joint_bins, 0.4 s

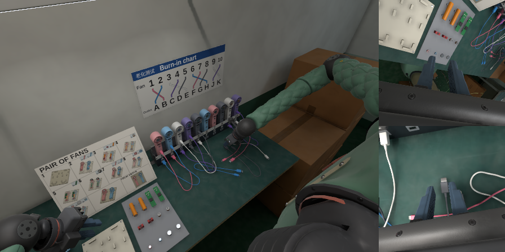R joints 76 53 -113 125 -150 64 -92, 626 -197 54, 47 4 -88, 8 -100 0, 25. L joints 109 104 -119 126 -75 66 -147, 486 513 255, 14 -48 -87, 24 -83 50, 24. Torso joints 796. Base. Camera 122 372 842, 64 -40 -66, -57 -82 -5

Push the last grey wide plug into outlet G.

120 124 129 122 122 132 140 58 128 128 128 128 128 128 128 56 128 128 128 128
